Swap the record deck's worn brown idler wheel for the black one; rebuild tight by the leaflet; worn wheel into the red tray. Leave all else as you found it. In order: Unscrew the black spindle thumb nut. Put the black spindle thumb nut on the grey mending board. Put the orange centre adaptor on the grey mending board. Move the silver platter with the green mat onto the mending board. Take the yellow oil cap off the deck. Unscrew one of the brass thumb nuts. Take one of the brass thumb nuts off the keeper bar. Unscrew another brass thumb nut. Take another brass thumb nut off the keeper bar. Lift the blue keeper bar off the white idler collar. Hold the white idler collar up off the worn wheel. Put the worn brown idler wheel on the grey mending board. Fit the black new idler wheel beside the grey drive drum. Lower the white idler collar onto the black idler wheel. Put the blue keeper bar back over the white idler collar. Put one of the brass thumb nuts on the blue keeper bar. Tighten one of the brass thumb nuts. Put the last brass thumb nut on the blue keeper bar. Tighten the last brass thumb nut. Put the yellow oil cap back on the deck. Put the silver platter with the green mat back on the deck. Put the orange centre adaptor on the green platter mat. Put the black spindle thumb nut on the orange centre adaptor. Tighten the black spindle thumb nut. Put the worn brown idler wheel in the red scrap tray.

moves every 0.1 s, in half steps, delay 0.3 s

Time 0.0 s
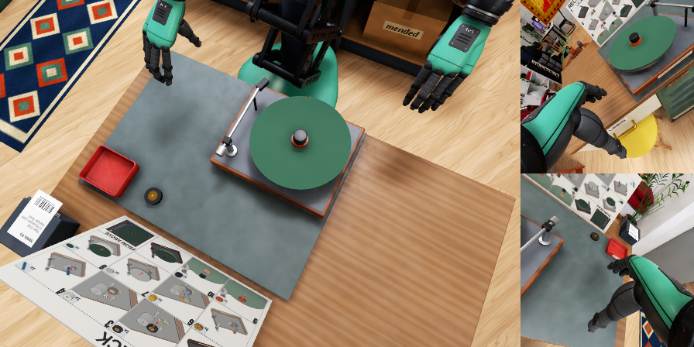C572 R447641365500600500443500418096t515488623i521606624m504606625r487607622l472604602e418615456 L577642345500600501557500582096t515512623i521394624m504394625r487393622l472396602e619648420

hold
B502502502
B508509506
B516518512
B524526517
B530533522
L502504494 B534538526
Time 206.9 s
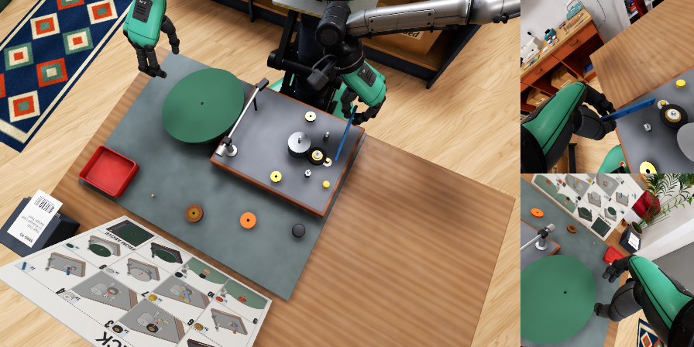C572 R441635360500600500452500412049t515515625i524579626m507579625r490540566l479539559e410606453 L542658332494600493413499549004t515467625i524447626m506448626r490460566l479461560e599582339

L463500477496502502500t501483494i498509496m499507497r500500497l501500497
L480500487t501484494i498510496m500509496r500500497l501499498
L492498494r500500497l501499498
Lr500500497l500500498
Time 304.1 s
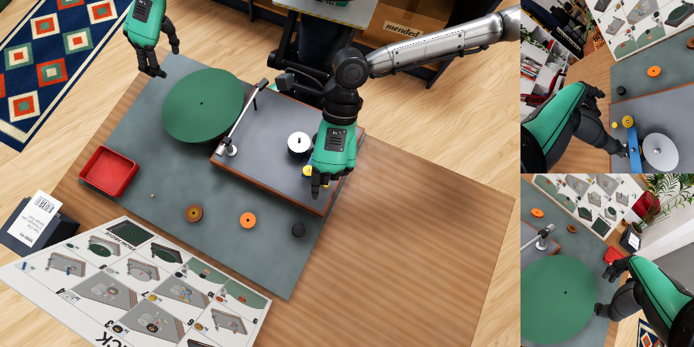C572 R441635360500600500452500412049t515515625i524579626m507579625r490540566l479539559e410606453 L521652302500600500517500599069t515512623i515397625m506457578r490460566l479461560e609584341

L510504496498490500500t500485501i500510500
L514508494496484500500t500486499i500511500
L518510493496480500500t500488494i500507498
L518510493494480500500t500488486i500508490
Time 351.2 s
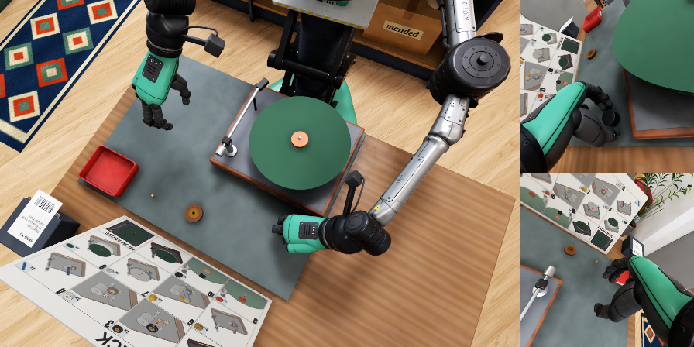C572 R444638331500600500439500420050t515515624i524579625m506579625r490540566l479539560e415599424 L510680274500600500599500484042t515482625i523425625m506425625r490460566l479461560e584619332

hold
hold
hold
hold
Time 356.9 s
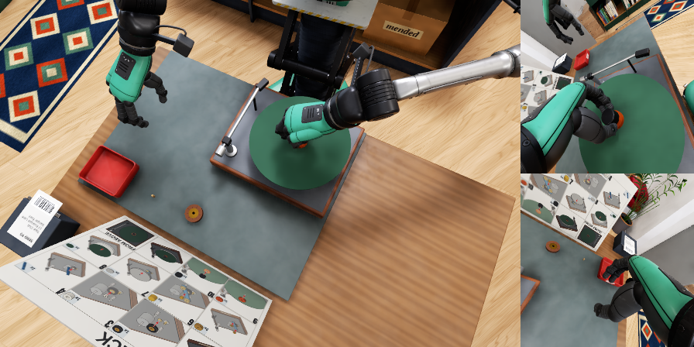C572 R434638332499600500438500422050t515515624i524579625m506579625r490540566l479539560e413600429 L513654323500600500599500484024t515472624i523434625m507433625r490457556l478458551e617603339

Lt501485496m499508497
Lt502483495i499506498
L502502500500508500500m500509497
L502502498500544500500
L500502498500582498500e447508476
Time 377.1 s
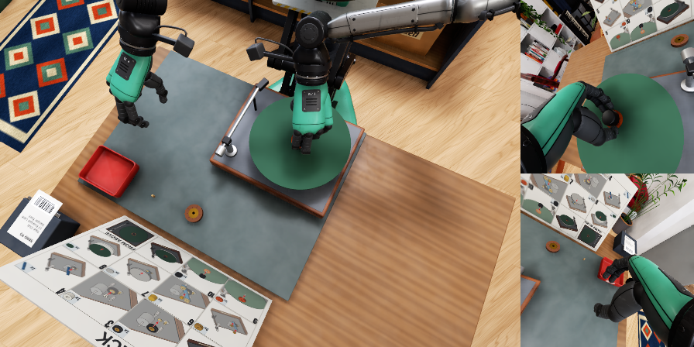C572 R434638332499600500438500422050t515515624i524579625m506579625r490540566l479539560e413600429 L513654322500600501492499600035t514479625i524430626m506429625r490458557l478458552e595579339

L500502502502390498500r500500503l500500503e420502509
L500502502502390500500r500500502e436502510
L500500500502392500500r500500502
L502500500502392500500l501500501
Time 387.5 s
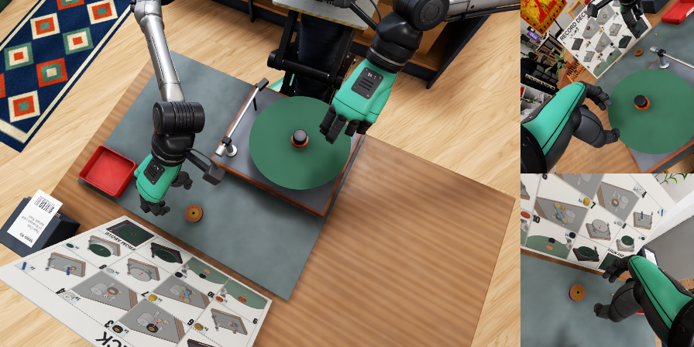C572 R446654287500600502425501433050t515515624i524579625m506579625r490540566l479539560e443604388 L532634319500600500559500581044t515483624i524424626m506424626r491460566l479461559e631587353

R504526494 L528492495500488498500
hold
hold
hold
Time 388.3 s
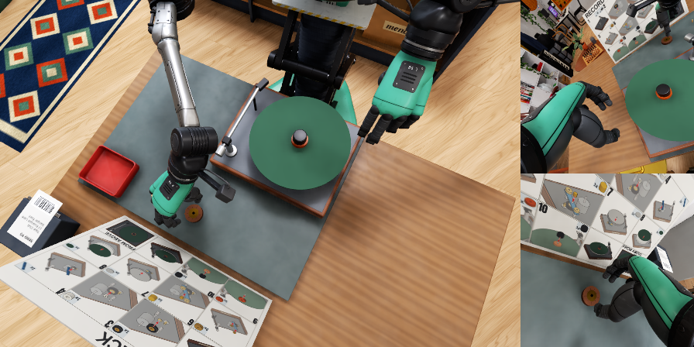C572 R447666284499600500425500434050t515515624i524579625m506579625r490540566l479539560e449611384 L545630318500600500542500591044t515483624i524424626m506424626r491460566l479461559e639593359

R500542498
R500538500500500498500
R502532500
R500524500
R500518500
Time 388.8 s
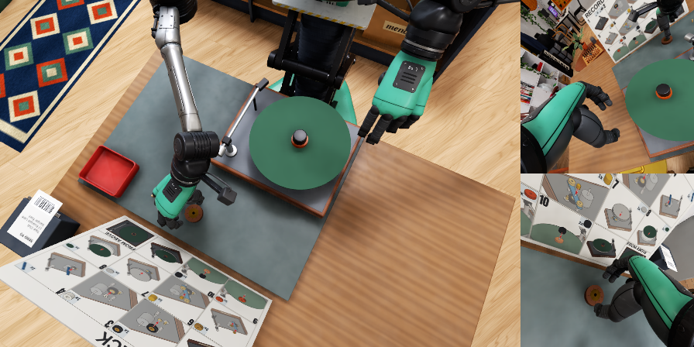C572 R447672283500600500425500434050t515515624i524579625m506579625r490540566l479539560e450614384 L545630318500600500542500591044t515483624i524424626m506424626r491460566l479461559e639592359

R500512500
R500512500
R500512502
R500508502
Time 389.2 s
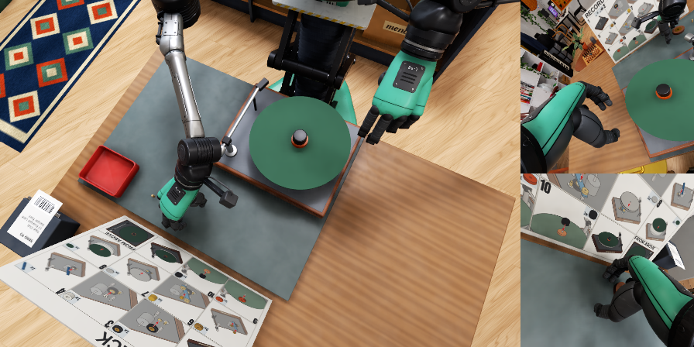C572 R447677283500600500425500434050t515515624i524579625m506579625r490540566l479539560e450616384 L545630318500600500542500591044t515483624i524424626m506424626r491460566l479461559e639592359

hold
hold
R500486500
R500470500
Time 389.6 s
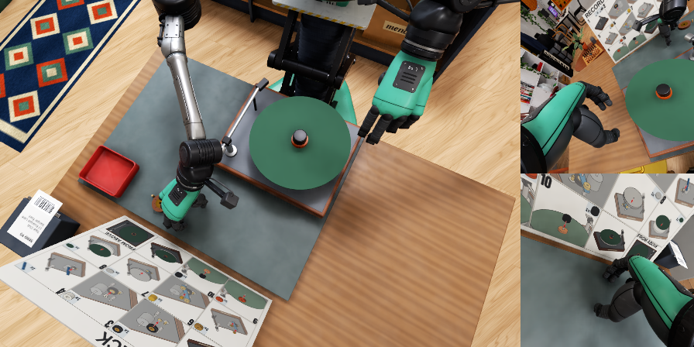C572 R447679283500600500425500434050t515515624i524579625m506579625r490540566l479539560e451617384 L545630318500600500542500591044t515483624i524424626m506424626r491460566l479461559e639592359

R500456500
R500454502
R500456500
R500464500
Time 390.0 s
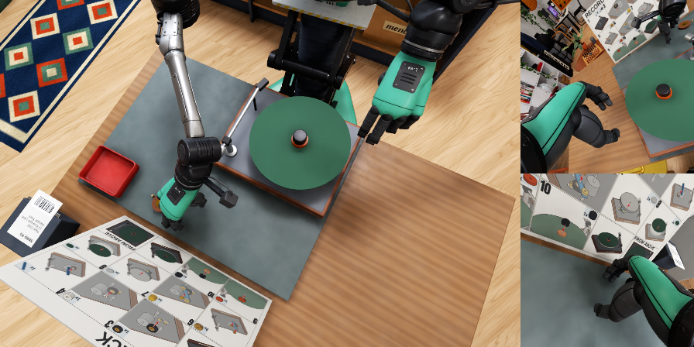C572 R447674283500600500425500434050t515515624i524579625m506579625r490540566l479539560e450615384 L545630317500600500542500591044t515483624i524424626m506424626r491460566l479461559e639592359

R500478500
hold
hold
hold
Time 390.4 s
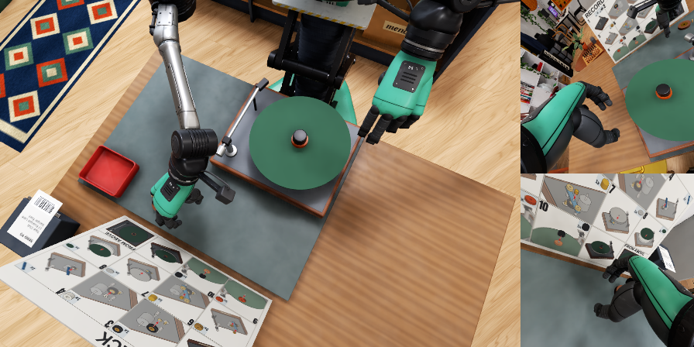C572 R447667283500600500425500434050t515515624i524579625m506579625r490540566l479539560e449611384 L545630318500600500542500591044t515483624i524424626m506424626r491460566l479461559e639592359

R484498507
R468498511
R456500515
R454500515
R453500518
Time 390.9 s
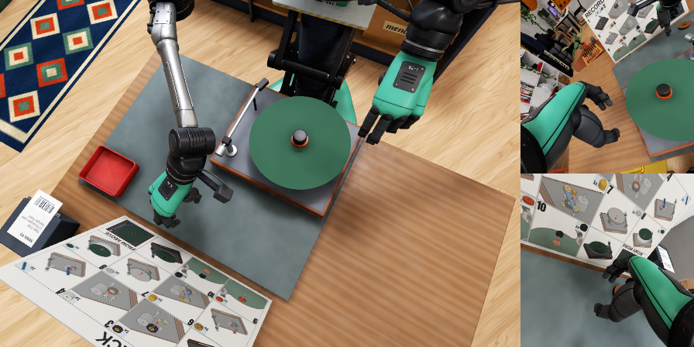C572 R444666284500600500425500434050t515515624i524579625m506579625r490540566l479539560e447611385 L545630317500600500542500591044t515483624i524424626m506424626r491460566l479461559e639592359

R453498518
R455498517
R454498515
R460500513
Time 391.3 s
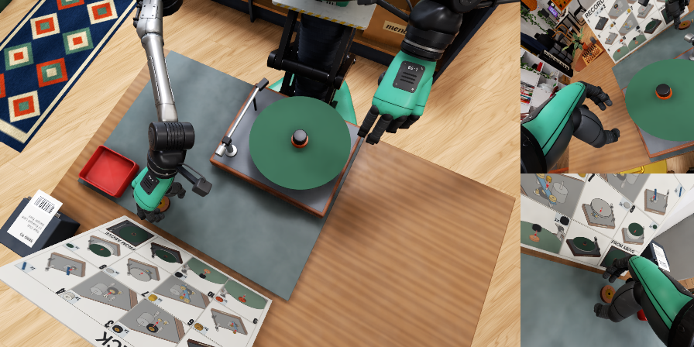C572 R434667288500600500425500434050t515515624i524579625m506579625r490540566l479539560e441611389 L545630318500600500542500591044t515483624i524424626m506424626r491460566l479461559e639592359

R466500511
R482500507
hold
hold
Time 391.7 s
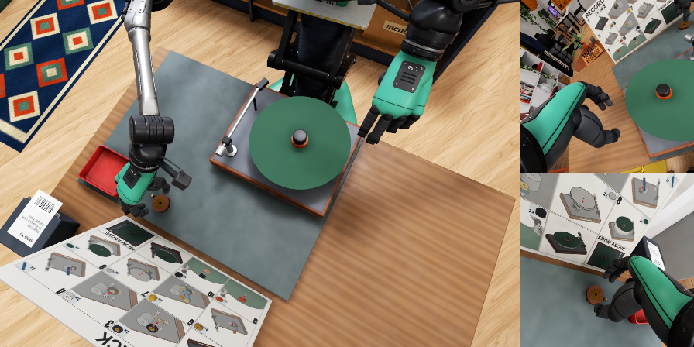C572 R426667291500600500425500434050t515515624i524579625m506579625r490540566l479539560e436611392 L545630318500600500542500591044t515483624i524424626m506424626r491460566l479461559e639593359

R502518500
R502536498
R502546496500500502500
R502540498
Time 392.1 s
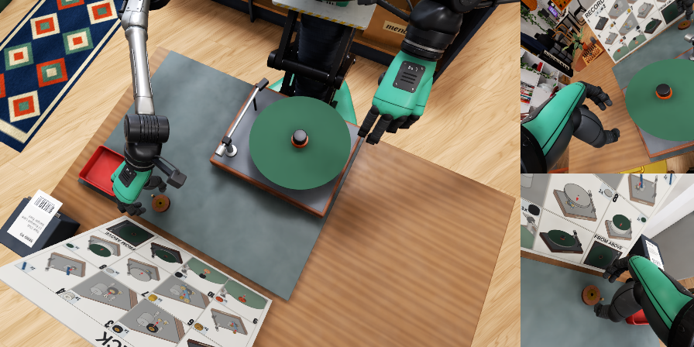C572 R425667291500600500425500434050t515515624i524579625m506579625r490540566l479539560e436611393 L545630318500600500542500591044t515483624i524424626m506424626r491460566l479461559e639592359

R502530500
R500522500
R500516500
R500514500
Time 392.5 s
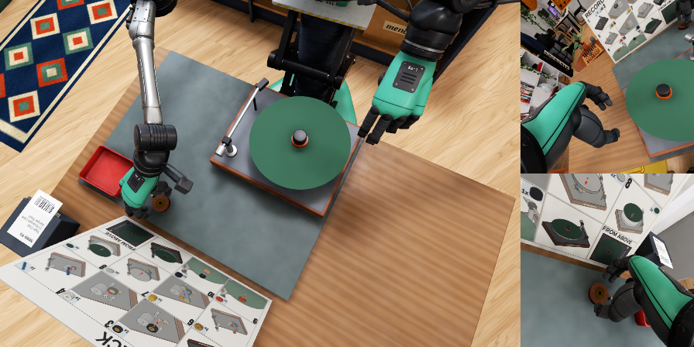C572 R426676290500600500425500434050t515515624i524579625m506579625r490540566l479539560e438615392 L545630317500600500542500591044t515483624i524424626m506424626r491460566l479461559e639592359

hold
hold
hold
Rt500505500i500495500m500495500
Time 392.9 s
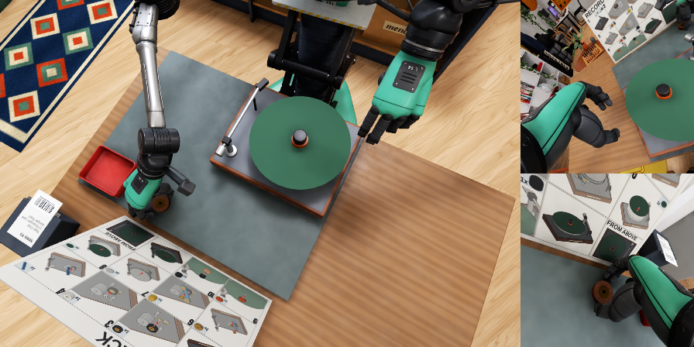C572 R426679290500600500425500434050t515514624i524579625m506579625r490540566l479539560e438616391 L545630318500600500542500591044t515483624i524424626m506424626r491460566l479461559e639592359

hold
Ri500495500m500495500
Rt500505500i500495500m500495500
Ri500495500m500495500
Rt500505500i500495500m500500501
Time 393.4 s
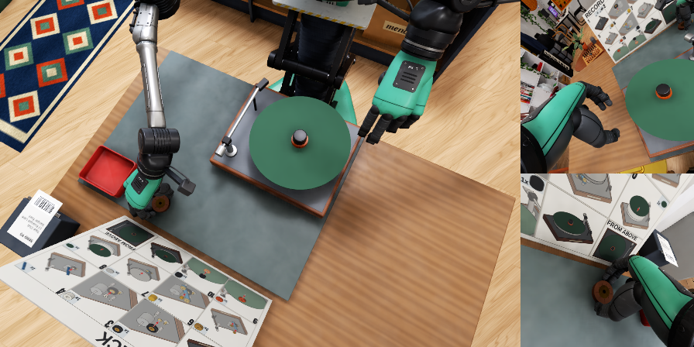C572 R426679290500600500425500434043t515517624i524574625m506574625r490540566l479539560e438616391 L545630318500600500542500591044t515483624i524424626m506424626r491460566l479461559e639592359

Rt500501500i500499500m500499500
Rt500507499i499498499m500497499r500501499l500500499
Rt501512498i499496499m500495498r500500497l500500498
Rt501515497i499494499m500494498l501500497
R500500500r500500497
R500492500t501514498i499493499m500493498r500500497l501501497
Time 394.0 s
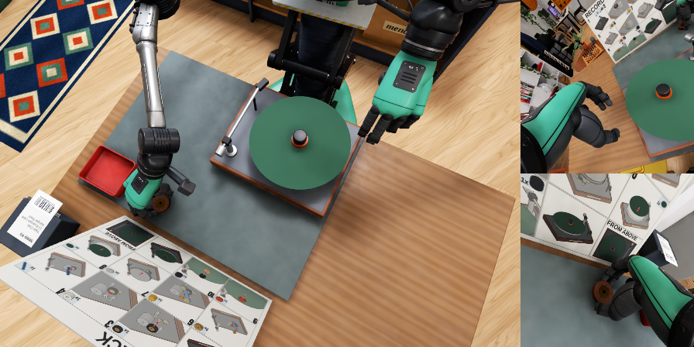C572 R426679290500600500425500434038t515518625i524571625m506571625r490540565l479539559e438616391 L545630318500600500542500591044t515483624i524424626m506424626r491460566l479461559e639592359

R500486500r500500497
R498480500t500509499i500495499m500495499r500500497l500500498
R500472500r500500497l500500498
R500462500t500510498l500500498
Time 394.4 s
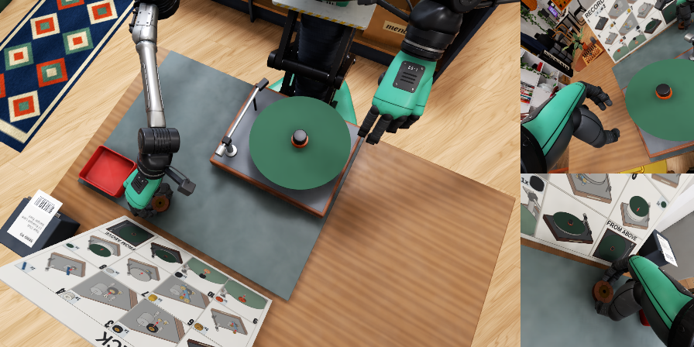C572 R426678290500600500425500434037t515519624i523570625m507571625r490540561l479540555e438616391 L545630317500600500542500591044t515483624i524424626m506424626r491460566l479461559e639593359

R496448504500502500500i499496499r500501498l500501498
R486434508500506500500
R471434519500514500500
R449456534502526500500r499501499l500501499
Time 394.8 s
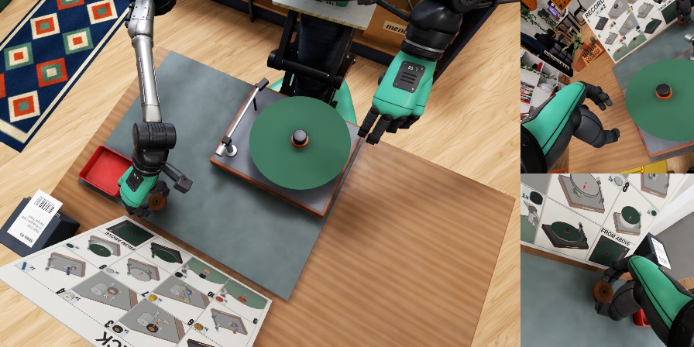C572 R426670290499600500425499434038t515518624i524570625m507571625r490540558l479540553e437613392 L545630318500600500542500591044t515483624i524424626m506424626r491460566l479461559e639592359

R435480544502534500500 L500500502
R429492546500536500500
R427498546500536500500r500501499l500501499
R429500546500536500500
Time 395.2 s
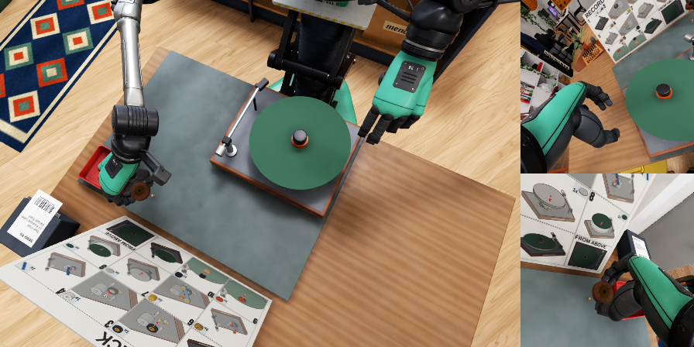C572 R416661296500600500415500448038t515519624i524571625m507571625r490541557l478541551e433608395 L545630318500600500542500591044t515483624i524424626m506424626r491460566l479461559e639593359

R431500546500536500500
R431498544502534500500
R441498538502530500500
R455500529500524500500
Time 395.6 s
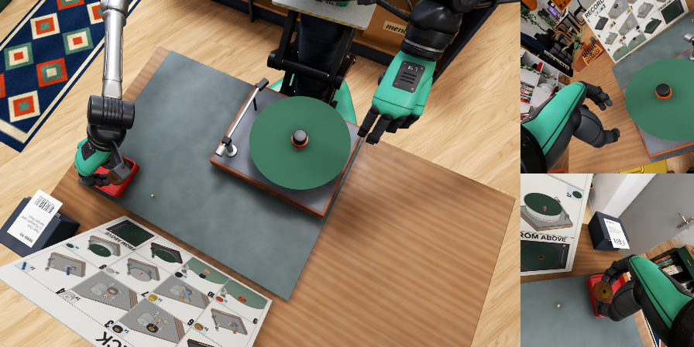C572 R402661306500600500404500471038t515519624i524571625m507571625r490542556l478542551e429608399 L545630318500600500542500591044t515483624i524424626m506424626r491460566l479461559e639593359

R471500521500516500500
hold
hold
hold
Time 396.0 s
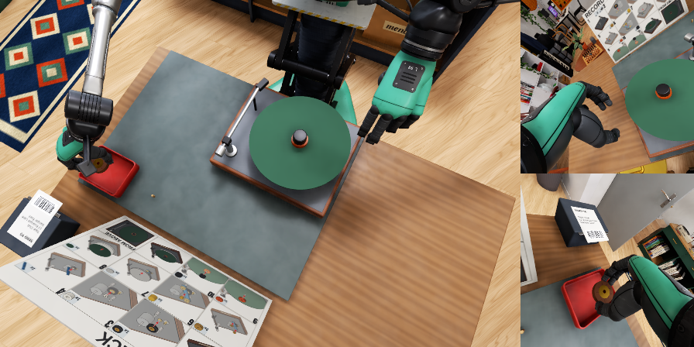C572 R392661312500600500401500488038t515519624i524571625m507571625r490542556l478542551e428608401 L545630318500600500542500591044t515483624i524424626m506424626r491460566l479461559e639593359

hold
hold
hold
hold
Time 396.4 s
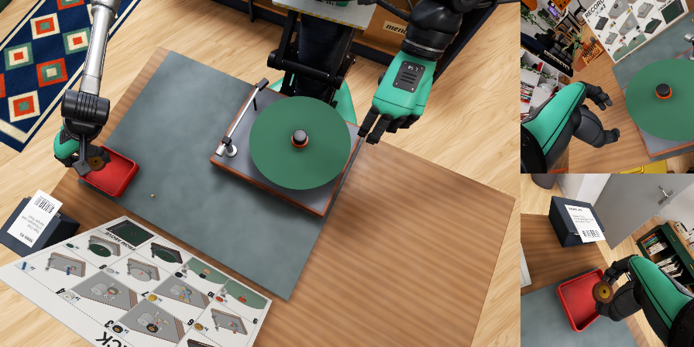C572 R391661313500600500401500489038t515519624i524571625m507571625r490542556l478542551e428608401 L545630318500600500542500591044t515483624i524424626m506424626r491460566l479461559e639593359

R498520496
R496540494
R496552494
R496548498
R498544500
R500536500498500502500
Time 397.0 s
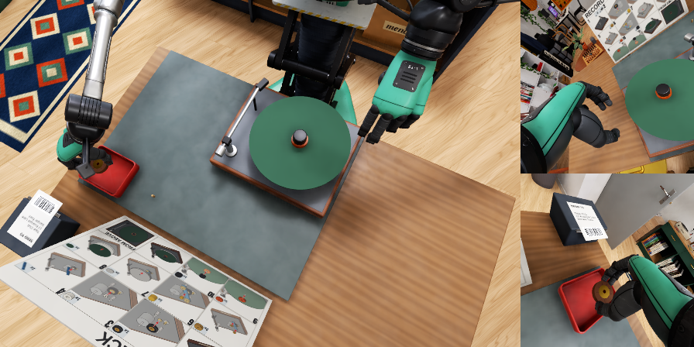C572 R391666312500600501401500489038t515519624i524571625m507571625r490542556l478542551e429611399 L545630318500600500542500591044t515483624i524424626m506424626r491460566l479461559e639593359

R500526500
R500518502
R500514502
R500514500t502510499m499494498r500501500
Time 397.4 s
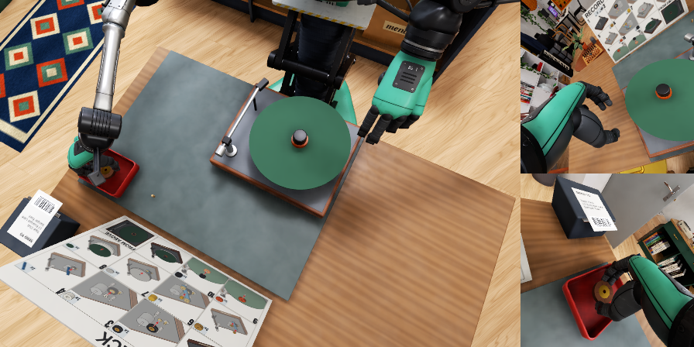C572 R391675311500600500401500489038t515519624i524571625m507571625r490542556l478542551e430614398 L545630318500600500542500591044t515483624i524424626m506424626r491460566l479461559e639593359

hold
hold
Rt501512498i500495499
Rt501513498i500494499m500493498
